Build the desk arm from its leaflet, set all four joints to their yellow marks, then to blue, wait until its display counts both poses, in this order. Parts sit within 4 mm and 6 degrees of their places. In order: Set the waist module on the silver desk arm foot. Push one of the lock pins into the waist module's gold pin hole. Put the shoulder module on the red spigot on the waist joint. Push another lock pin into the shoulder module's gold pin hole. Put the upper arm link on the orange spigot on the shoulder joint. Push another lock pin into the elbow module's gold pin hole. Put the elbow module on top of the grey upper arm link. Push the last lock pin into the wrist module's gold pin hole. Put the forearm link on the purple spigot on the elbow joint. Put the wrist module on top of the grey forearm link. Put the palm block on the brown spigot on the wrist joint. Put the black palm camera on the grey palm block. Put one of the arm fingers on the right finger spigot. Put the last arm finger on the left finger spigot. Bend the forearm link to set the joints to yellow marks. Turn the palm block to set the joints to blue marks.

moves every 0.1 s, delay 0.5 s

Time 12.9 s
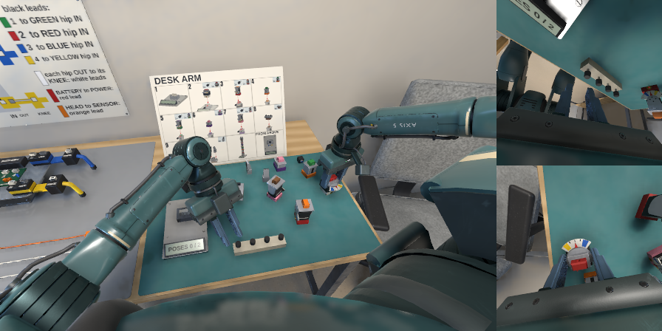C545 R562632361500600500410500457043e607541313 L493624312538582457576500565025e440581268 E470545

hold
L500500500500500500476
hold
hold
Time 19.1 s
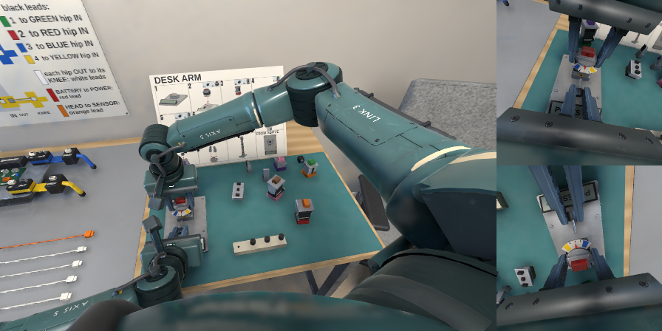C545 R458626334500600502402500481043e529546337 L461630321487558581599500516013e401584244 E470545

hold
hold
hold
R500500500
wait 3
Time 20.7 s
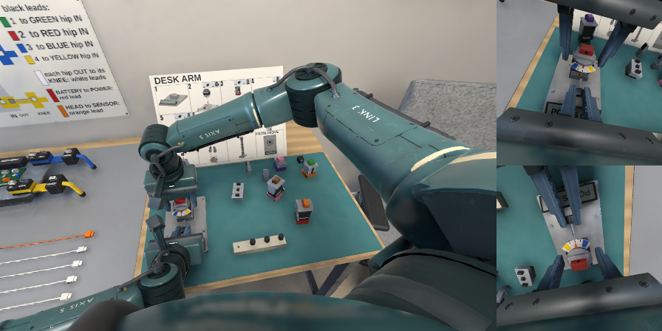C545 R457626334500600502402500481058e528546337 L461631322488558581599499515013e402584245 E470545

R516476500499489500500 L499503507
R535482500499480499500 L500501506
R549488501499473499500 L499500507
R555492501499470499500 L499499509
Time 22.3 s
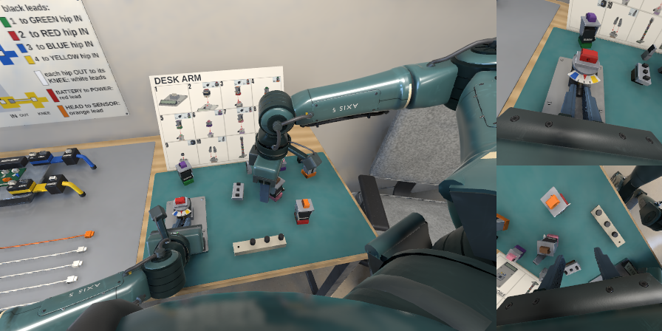C545 R519610336499600501480501402054e595536325 L459634329488558580599500515013e404584247 E470545

hold
R500500500
hold
R502505499500502500500 L501499502
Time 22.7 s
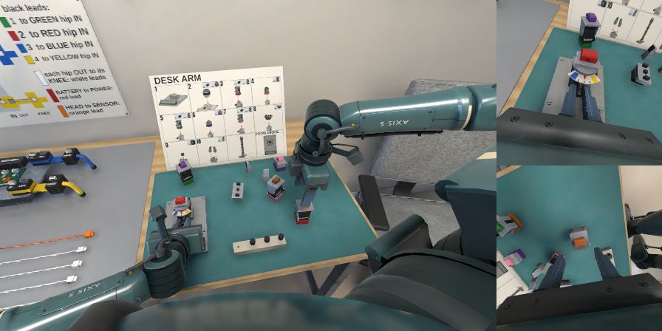C545 R535615336500600500511500401054e604539316 L459634329488558580599500515013e404584247 E470545

R506513497500506500500 L500499505
R507521497500506500500 L500499506
R504525498
R500519500
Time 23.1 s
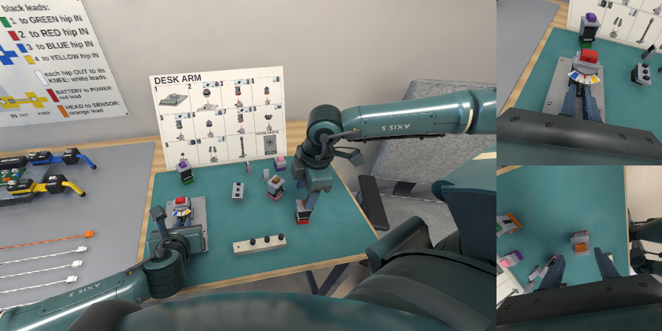C545 R536617336500600500514500401054e605539316 L459634329488558580599500515013e404584247 E470545

hold
R500501500
R500500500500500500460 L501499503501500500510
R500500500500500500460 L501499503501500500508
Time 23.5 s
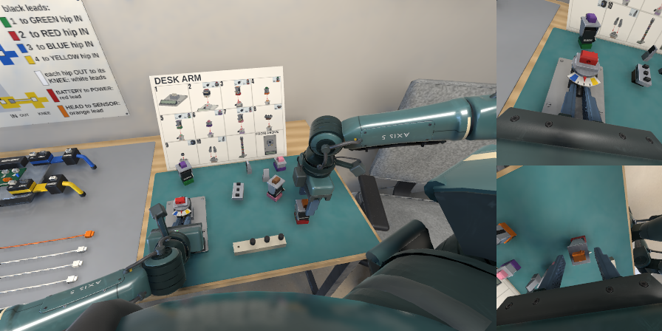C545 R538623335500600500508500400054e605540315 L459634330488559580599500515013e404584248 E470545

R500500501500500500460
R500500500500500500460
R500500500500500500464
hold
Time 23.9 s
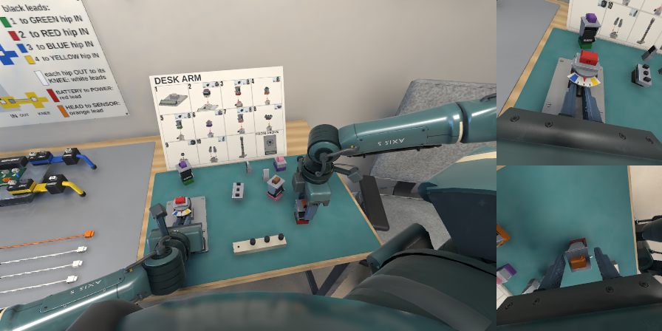C545 R538627335500600500508500400054e604541316 L459634330488559580599500516013e404584248 E470545

hold
L501500492
L503500482
L498503481
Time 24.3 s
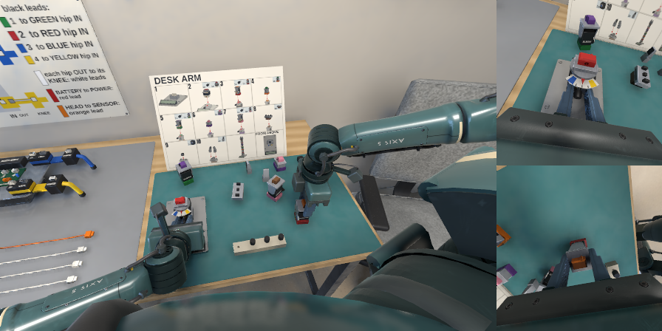C545 R538627335500600500508500400035e604541316 L459634331488558581599499515021e404584248 E470545

L490505488e490498491
L488505498
L493502506
L497500509
L499499509
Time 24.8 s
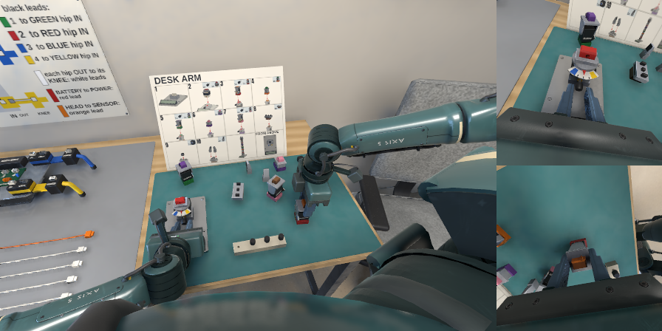C545 R538627335500600500508500400035e604541316 L460634326488558581599499515021e403585246 E470545

L498499511
L497499513
L497499510
L496498508
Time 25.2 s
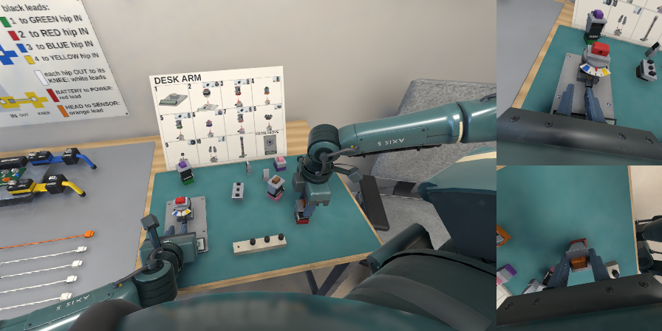C545 R538627335500600500508500400035e604541316 L456636326488558580599499515021e401584244 E470545

L497498503
L499499495
L500500492
hold
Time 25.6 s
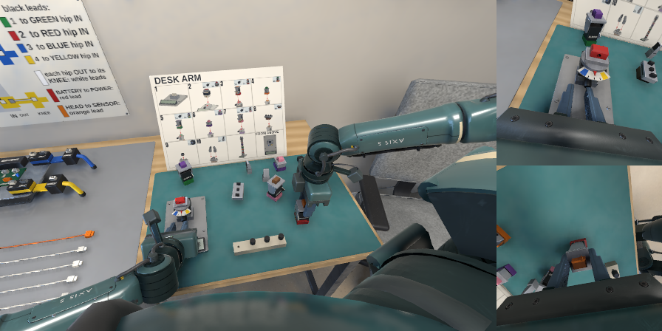C545 R538627335500600500508500400035e604541317 L456636328489559580599499515021e401584245 E470545

hold
L500500500
hold
R498493500500498500500 L499498496
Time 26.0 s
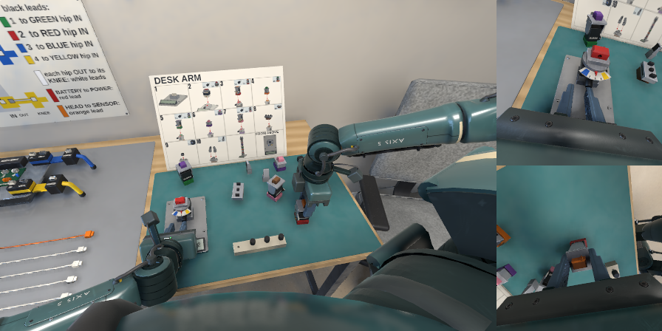C545 R538627335500600499508499400035e604541316 L456635326488558580599499515021e401584244 E470545

R496482500500495500500 L498495491500500500509
R483476499500488500500e493492507 L489486489e487490493
R466476500500478500500 L478475490500499501500e478482490
R454478501500472500500 L468467496e474476489
R448481500500470500500 L464463503500498500500e474472489
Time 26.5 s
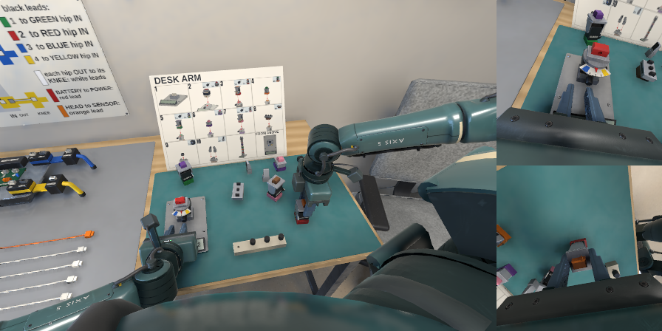C545 R538626335500600500508500400035e604541316 L456635325488558581599499515021e401584243 E470545

R446483500500469500500 L469468510501498500500e481475493
R446484500500469500500 L479480516
R445484500500469500500 L489491514
R445484500500469500500 L496497507
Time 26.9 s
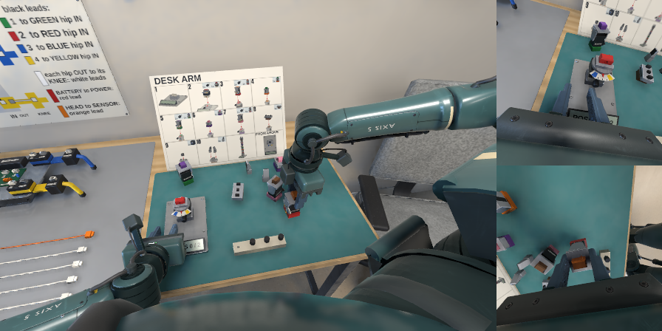C545 R528617335500600500532500405035e600538320 L449627321487558580599500516030e395580240 E470545

R446484500500470500500e448490513
R446484500500470500500e449489508 L500499500
R446485500501469500500
R446485500501469500500 L500500500
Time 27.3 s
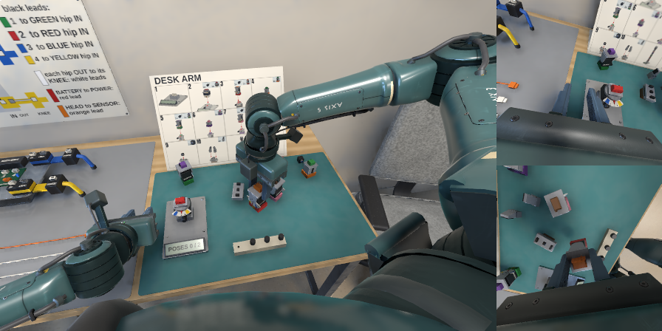C545 R505610335500600500572500430035e580535333 L437616326485557581598500518030e387570237 E470545

R450487500500471501500
R455493500500474500500
R468502500500481500500
R483512500500489501500
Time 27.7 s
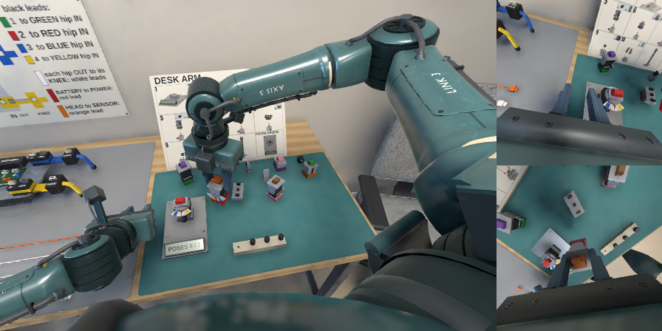C545 R481602335501600500596499471035e556530339 L437615327485557581598500518030e387569237 E470545

R495514501501495501500
hold
R501501500500500500500
R501500500
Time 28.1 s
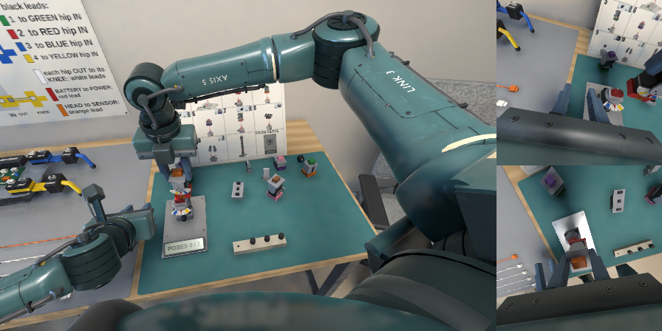C545 R460598334501600500599499512035e535529338 L437614327485557581598500518030e387569238 E470545

hold
L501501491497497499500
L503502477493493498494e502499500
L506503462488488497500e504501502
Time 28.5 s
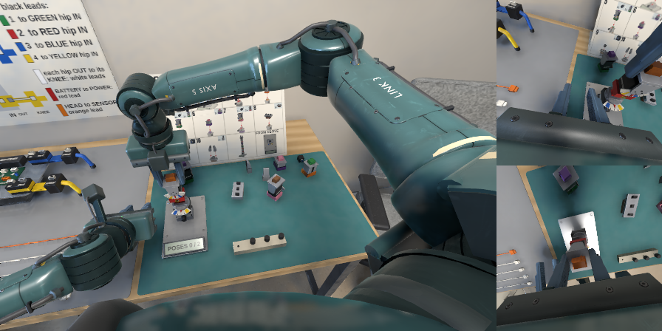C545 R457602334500600500598500519035e531532337 L437614327485557581598500518030e387569238 E470545

L510504450484483495500e508507505
L515504443481480493500e512514508
L519503442481479491500e516518509
L526503443481478490500e522523511
L533503448482478488500e524515519
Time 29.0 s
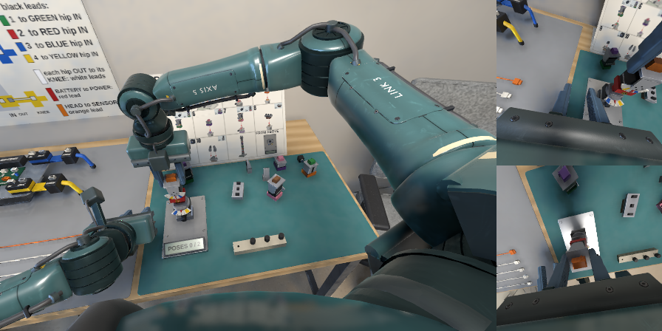C545 R457603334500600500598500519035e531532337 L438615322482561577597499523025e387570237 E470545

L543502457483478486500e527505529
L551501469484479486500e532502534
L557501486485479484500e534496536
L559501501486479483500e531488535
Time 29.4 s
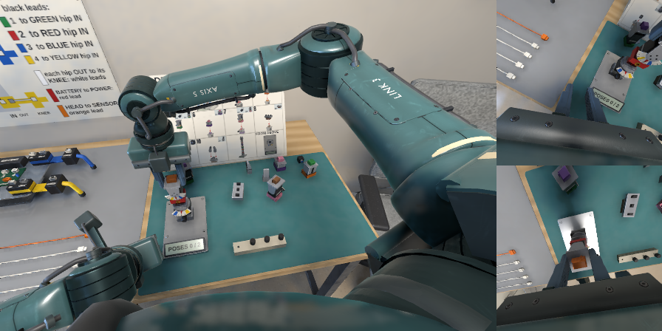C545 R457603334500600500598500519035e531533337 L444617299472581552587499549024e391575240 E470545

L558500514488478481500e526483531
L557500524490478480500e526492522
R500502501 L555500531492478479500e527506512
R501504503500501499500 L552501535494479479500
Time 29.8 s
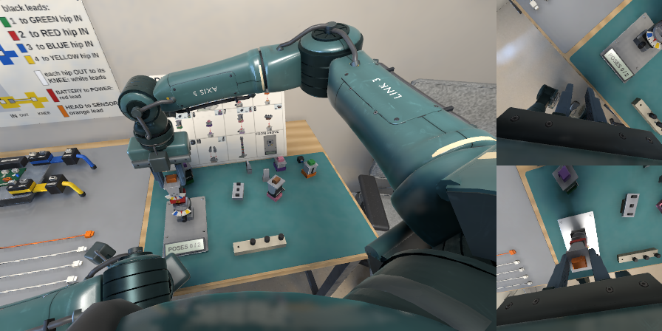C545 R457603334500600500598500519035e531533337 L462618280478595521567499574024e403579251 E470545

R501506503 L550501540495479478500e529522498
R500506501 L547501544497478477500
R500506500 L544503546499478478500
R500506500 L540505546501479479500
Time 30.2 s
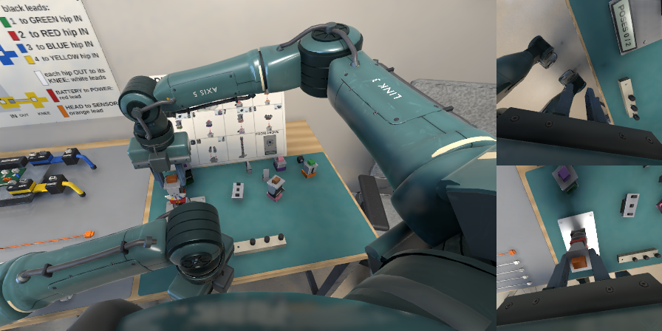C545 R457603334500600500598500519035e531533337 L490618287505600498536500593024e419576265 E470545

R501505501 L531508538502483482500
L519512525503488488500
L509511514502493494500
L503506506
